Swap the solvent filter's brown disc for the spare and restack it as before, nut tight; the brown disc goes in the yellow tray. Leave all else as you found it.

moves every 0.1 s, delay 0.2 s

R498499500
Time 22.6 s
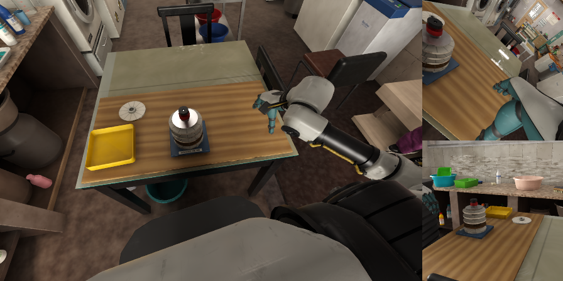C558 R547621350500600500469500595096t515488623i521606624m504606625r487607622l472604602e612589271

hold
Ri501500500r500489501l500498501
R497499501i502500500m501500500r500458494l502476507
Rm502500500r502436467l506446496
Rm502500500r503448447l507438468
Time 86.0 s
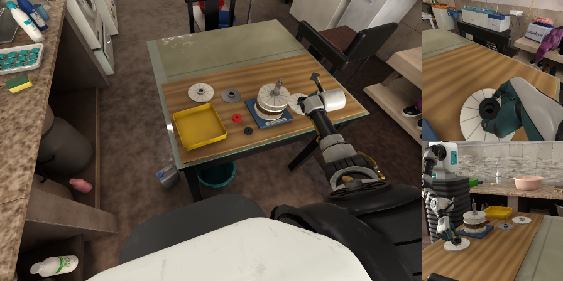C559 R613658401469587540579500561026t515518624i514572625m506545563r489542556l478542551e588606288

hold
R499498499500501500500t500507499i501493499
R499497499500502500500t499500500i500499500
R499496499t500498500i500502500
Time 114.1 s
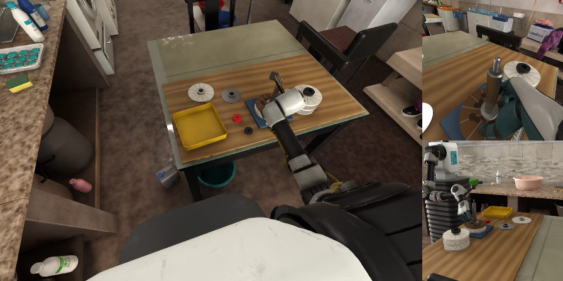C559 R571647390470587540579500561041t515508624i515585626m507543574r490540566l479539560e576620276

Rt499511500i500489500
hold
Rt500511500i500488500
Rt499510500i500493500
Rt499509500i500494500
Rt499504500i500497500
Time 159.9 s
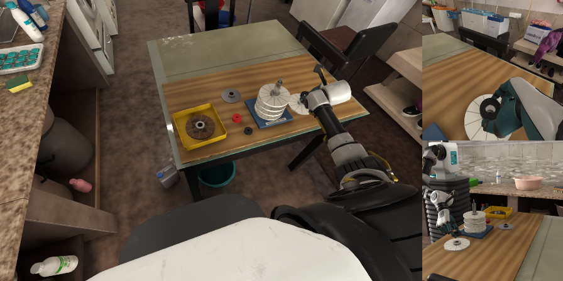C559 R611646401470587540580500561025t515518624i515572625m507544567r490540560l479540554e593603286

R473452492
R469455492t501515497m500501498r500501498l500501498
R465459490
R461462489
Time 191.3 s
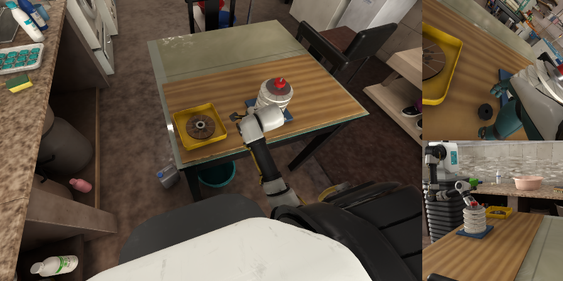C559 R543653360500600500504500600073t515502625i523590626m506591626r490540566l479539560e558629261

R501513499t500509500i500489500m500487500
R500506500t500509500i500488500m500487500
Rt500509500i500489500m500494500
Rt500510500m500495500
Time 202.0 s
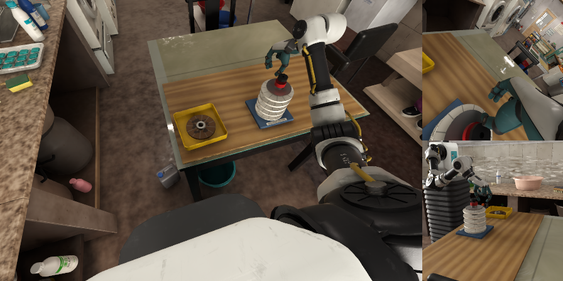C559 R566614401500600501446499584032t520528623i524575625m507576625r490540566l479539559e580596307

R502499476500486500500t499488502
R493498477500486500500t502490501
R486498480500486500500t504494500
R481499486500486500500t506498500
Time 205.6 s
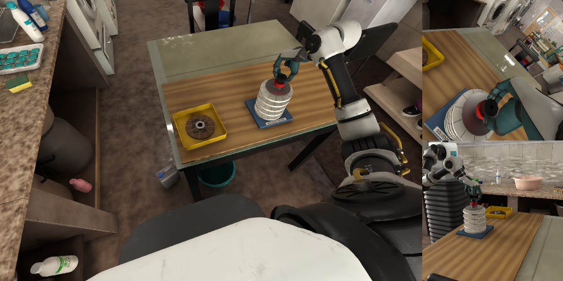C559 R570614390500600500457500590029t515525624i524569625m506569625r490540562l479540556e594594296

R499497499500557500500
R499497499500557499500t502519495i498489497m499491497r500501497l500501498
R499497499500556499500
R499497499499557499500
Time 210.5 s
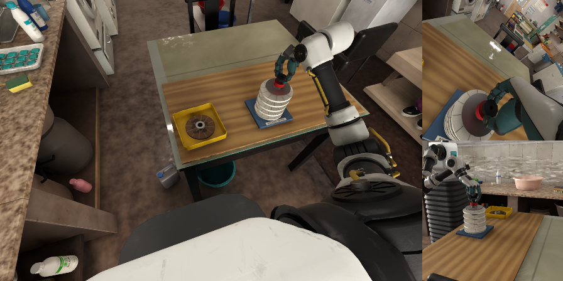C559 R570614390500600500483500599030t515525624i524570626m506569626r491540561l479539555e590599295

R499498499500557499500
R499498499500557499500
R499498498500558499500t502519495m499491496r499501499l500501499
R498498498500548499500
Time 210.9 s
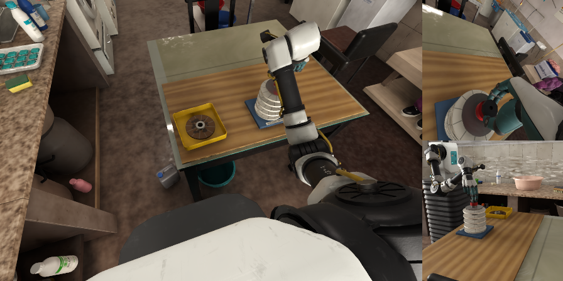C559 R570614390499600500549500587030t515524624i524569626m506569626r491540558l479540553e565609303

R498498499499526499500
R499498498499509499500i499490497m500491497r500501499l500501499
hold
Rt504513497i499493498m501494498r500501499
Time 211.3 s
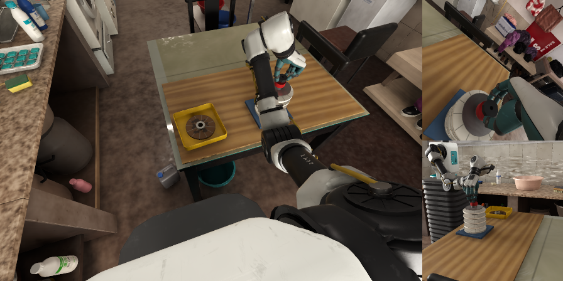C559 R570614390499600500594500533029t513525624i524569626m505569625r490542557l478541552e549604311

Rt503510498i499494499m500495499
R499498499500498500500t501504499i499498499m500498499
R499498499500494500500t499499500i500501500m499501500
R499498499500477500500t499497500i500502500m500503500
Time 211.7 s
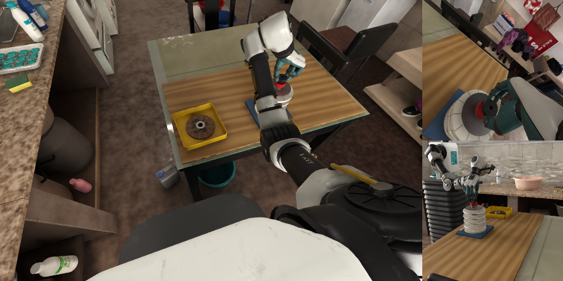C559 R570614390500600500595500532030t515524624i524570626m506569625r490542556l478542551e549604311

R499498499500458500500t499495500i500504500m500505500
R500498498501446500500t500495500i500504500m501505500r500498503l501498502
R501497498501443500500t501497500m501503500r500498506l501497504
R500498498501443500500r500498506l500499504
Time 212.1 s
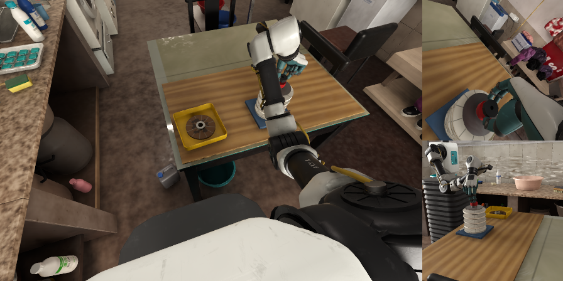C559 R570614390500600499575500566037t514521624i524573625m505573625r490542556l478542551e555607307

R498498499500444501500r500500503l500499503
R498498499500444501500r500500502
R498497499500443501500r500500502l500500502
R499497499500444501500l500500502
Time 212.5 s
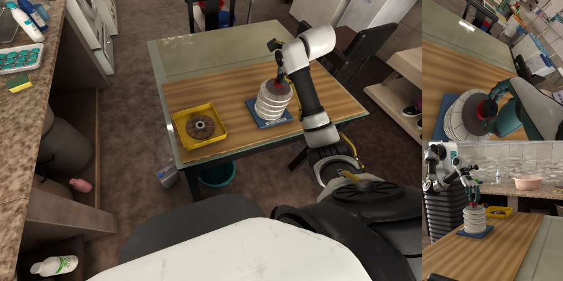C559 R570614390501600500516500599042t515519624i524575625m506575625r490540562l478540555e579606298

R499497499500448502500i499500500r500500502
R500497500500449502500r500500502l500500502
R500497500500449501500r500500502
R499497500500449501500l501500502
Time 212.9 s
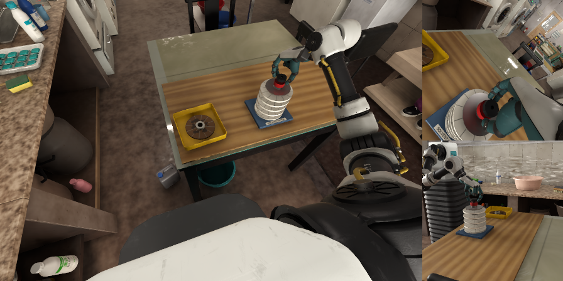C559 R569614390501600499437501577042t515518624i524575625m506575625r490540564l478539557e594594297

R499498499500450501500
R498498499501455501500
R498497498501473500500
R499497497500490499500
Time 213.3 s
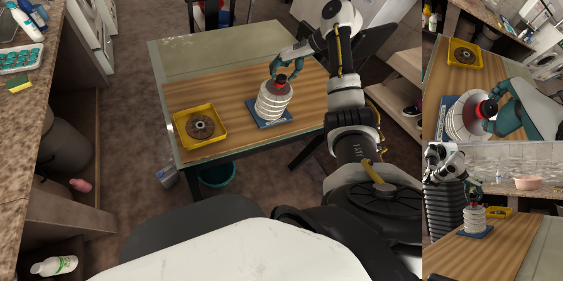C559 R570614390500600500402500518042t515518624i523575625m506575625r490540566l479539560e583587311

hold
R500498498
hold
Rt500502500i500497500m500497500
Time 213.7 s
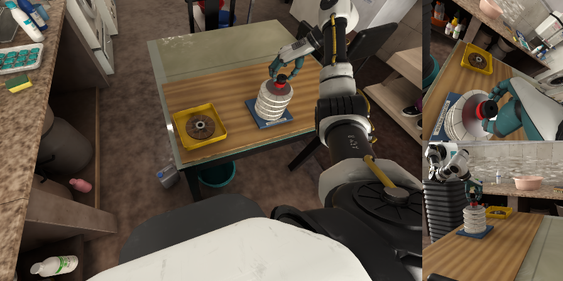C559 R570614389500600500400500502042t515518624i523575625m506575625r490540566l479539560e577583317

R498498499500502500500t500512500i500488500m500488500
R499498498500505500500i500488500m500488500
R500498498500519500500t500502500i500494500m500494500
R500499498500536500500t501506498i500500499m500501498r500500499l500500499
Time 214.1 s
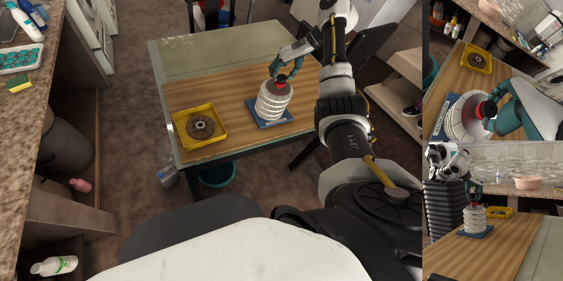C559 R570614390500600500400500504032t515522625i523569626m506569626r490540566l479539560e577583317

R500499498501547500500t502514496i499497498m499497497r500500497l500500497
R500498498501551500500t503521494i499493497m499494496
R498498498501552500500t503518495m499492497r500500497
R498498499500551500500t503519495i498488497m500489496r500500497l501501498
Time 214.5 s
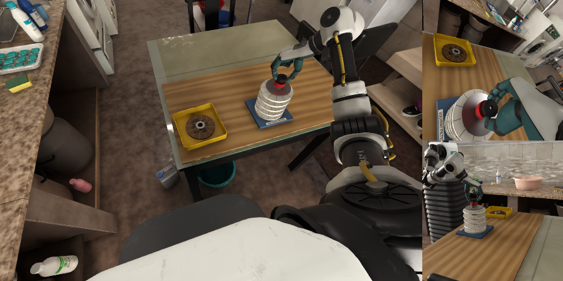C559 R570614390501600500414501551031t514524624i524569625m506569625r490540564l479539558e588589307

R497498499500551501500m500489497l501501498
R498498500501554500500r500500497l501501498
R498498500501556500500m500490497r500500497l500500498
R499498499500557500500
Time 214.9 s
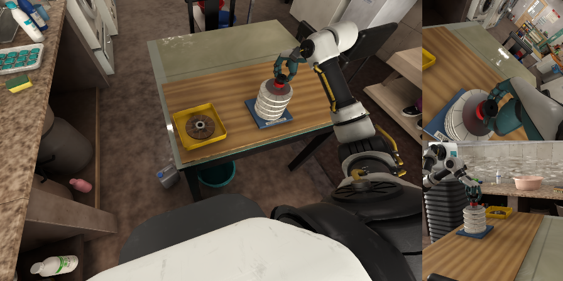C559 R570614390500600499469500595029t514524624i524569625m506569625r490540561l479540555e593595296

R499498500500557500500m500491497r500501497l500500498
R499498500499556499500
R498498499499556499500
R499498499499557499500i499491498r499501499l500501499
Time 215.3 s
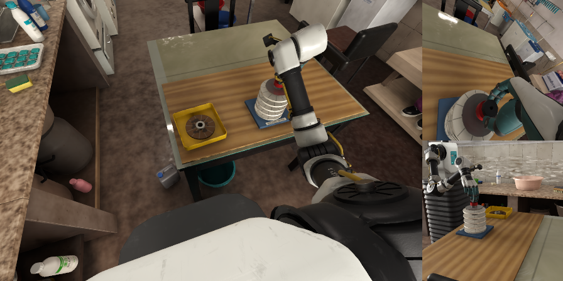C559 R570614390499600501545500589030t514523624i523568625m506568625r490540558l479540553e573608299

R499498499499552499500
R498497499499532499500
R499497499499513499500r500502499l500501499
hold
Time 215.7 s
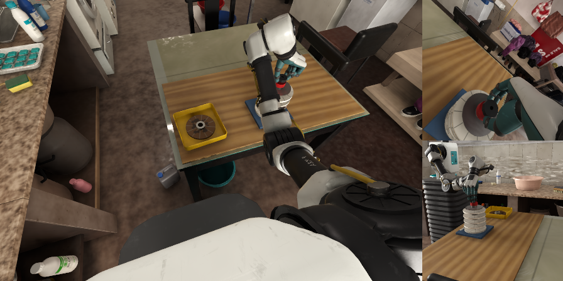C559 R570614390499600501591500542030t514523624i524568625m506568625r490541557l478541552e551606309

hold
R499498499500497500500t503515497i499493498m500494498
R499498499500492500500t501504499i500498499m500498499r500499500
R499498499500474500500t500499500i500501500m500501500
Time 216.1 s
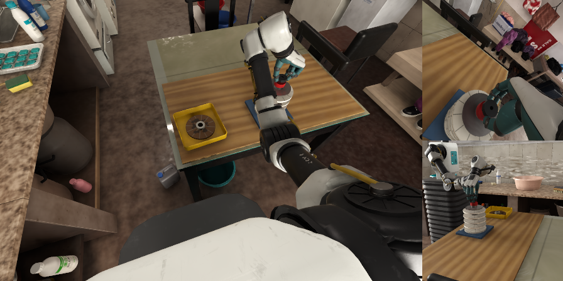C559 R570614390500600500595500532030t514523624i524568625m506568625r490543556l478542551e549604311

R499498499500456500500t499497500i500503500m500503500
R499498499500446500500t499496500i500505500m500505500
R500498498500444500500
R499498498500444500500t500498500i500504500m500504500r500500501l500499501
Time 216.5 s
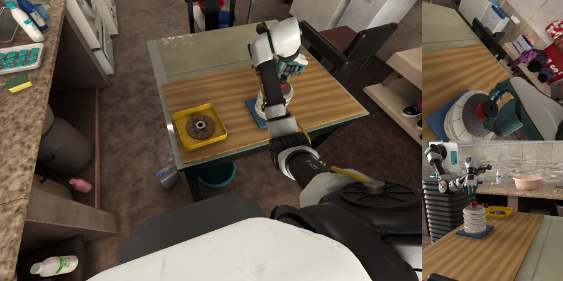C559 R570614390500600500573500568034t514521624i524570625m506570625r490542556l478542551e556608306

R499498498499443501500t501500500m500502500r500498503l500500503
R498498498499444501500r500499506l500499504
R498498498500444501500l501498506
R499499499500445501500r500500503
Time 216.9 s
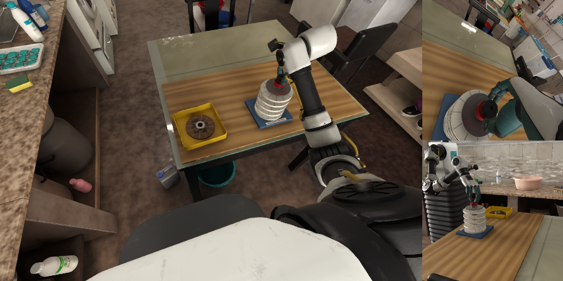C559 R570614390501600500514500599041t514518624i524574625m506575625r490542557l478542552e580605298

R500498499500448502500r500500502l500499502
R500497500500449502500r500500502l500500502
R500498500500449501500r500500502
R499498500500449501500r500500502
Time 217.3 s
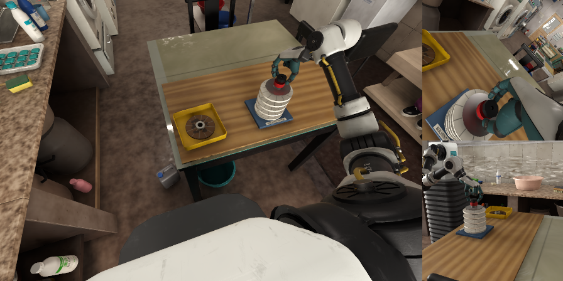C559 R569614390501600500435501576041t514519624i524575625m506575625r490541563l478540557e594593297

R499498499500450500500r500500502
R498498498500458500500l501499501
R497497498500474500500
hold
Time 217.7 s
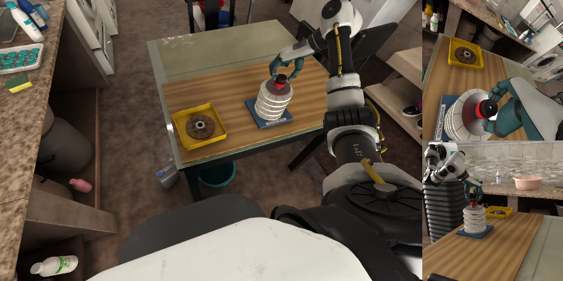C559 R570614390500600500401500517041t514519624i524575625m506575625r490541565l478540559e583587311

hold
hold
hold
hold
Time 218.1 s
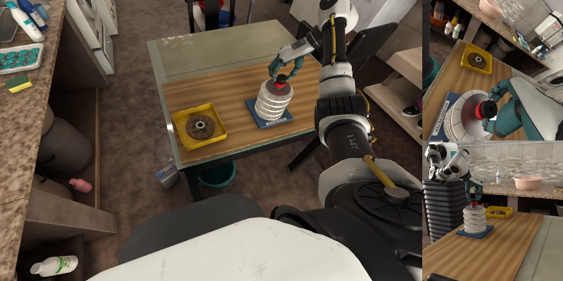C559 R570614390500600500400500502041t514519624i524575625m506575625r490541566l479539560e577583317

R499498498500503500500t501509500i500491500m500490500
R499498498500508500500t501512500i500488500m500488500
R501499498500524500500i500488500m500488500
R500499498500540500500t501503499i499500499m500500499
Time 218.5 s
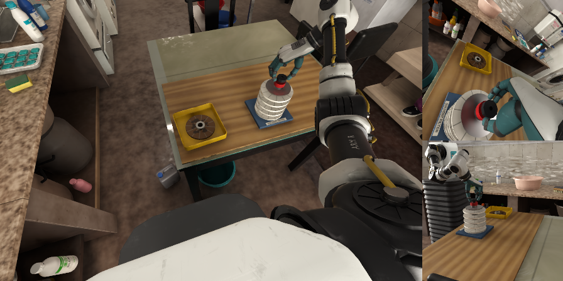C559 R570614390500600500400500505033t515522624i524571625m506570626r490541566l479539560e577583317

R500499497500549500500t502511497i498498498m500498497r500500498l500500498
R499499497500551500500t503518495i498494497m499494496r500500497
R498498498501551500500t504518495i499491498m500491496l501500497
R498498499501551500500t504518495i499489497m500489496r500500497
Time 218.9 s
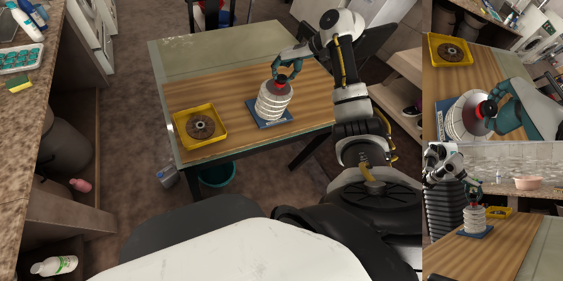C559 R570614390501600499417501556030t514525624i524570625m506569625r490541565l479539559e589590305

R498498499501553500500i498489498m500489497r500500497l501501497
R497498499501554500500
R498498499501556500500r500500497l500500498
R498498500500557500500l500500498
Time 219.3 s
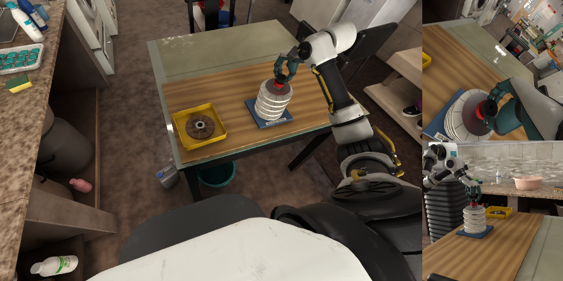C559 R570614390500600500474501597028t514525624i524569625m506568625r490541561l479539556e593596295

R498498500500558500500r500501497l500500498
R498498499500558499500
R498498499499558499500t504520495m500492497l500501498
R499498499499557499500r499501498
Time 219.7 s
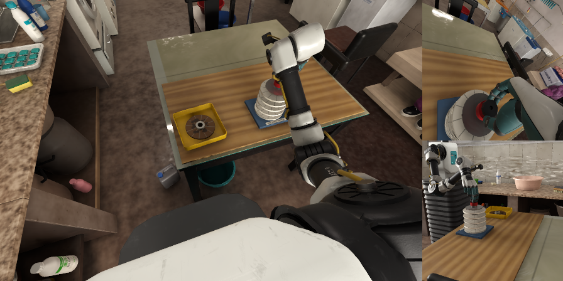C559 R570614390499600500550500587028t514525624i524568625m506568625r491541558l479540553e571608300

R499498499499547499500
R499497499500526498500
R499497498t509519495m499490496r500501499l500501499
R500498498500495501500
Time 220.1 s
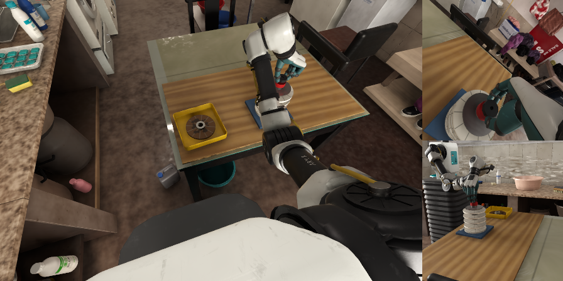C559 R570614390499600500594501535028t510525624i524568625m507568625r490542556l479541551e551605310

hold
Rt511520495
hold
hold
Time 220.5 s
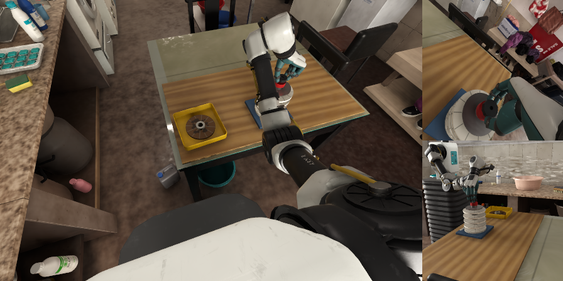C559 R570614390499600500593501538028t512525624i524568625m506568625r490543556l478542551e550605310

R499498499500499499500t505511498i499495499m500495499
R499498499500493498500t500501500i500499500m500499500
R500498499500476499500t500498500i500502500m500502500
R500498499500459500500t500496500i500504500m500504500
R500498498500449500500t501494500i500507500m500507500r500499502l500499501
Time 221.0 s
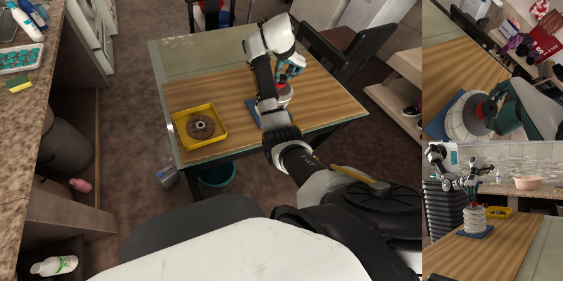C559 R570614390500600500591500541029t512524624i524568626m506568625r490543556l478542551e551606310

R500498498500447500500t502495500m500507500r500499504l500499503
R499497499500446500500t503497500i500503500m501503500r500498507l501498506
R498497499500450501500t502500500
R498497498501468501500l500499502
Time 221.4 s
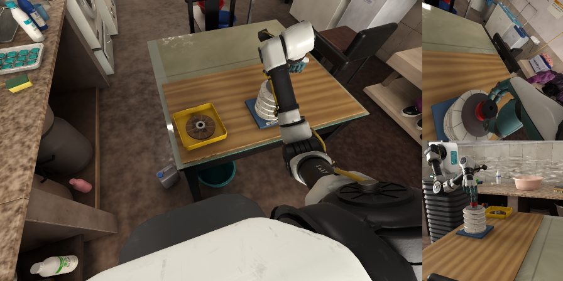C559 R570614390501600500549500587041t513518624i524575626m506575625r490542557l478541552e568609301

R498498498501486501500r500500502l500500502
R498498499r500500502
Rr500500502
Rr500500502l500500502
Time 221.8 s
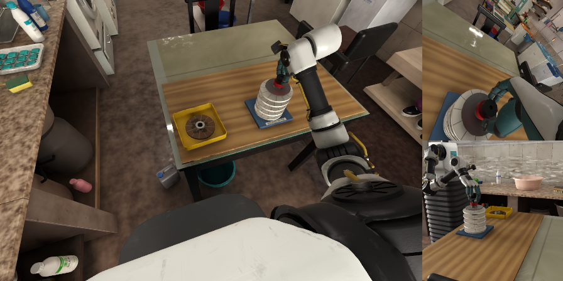C559 R570614390501600500503500600042t514518624i524575626m507575625r490540563l478539556e584604296

Rr500500502
hold
R500499499l501500501
R500499499
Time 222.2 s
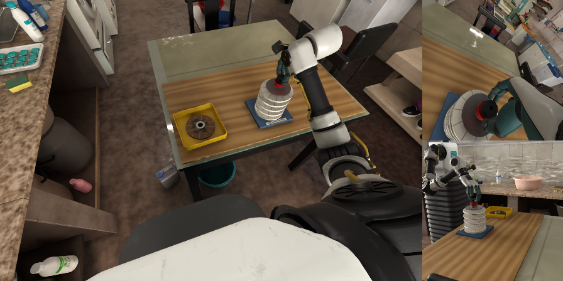C559 R570614390500600500503500600042t514518624i524575626m507575625r490540565l478539559e585603296

hold
hold
Rt501512500i500488500m500488500
hold
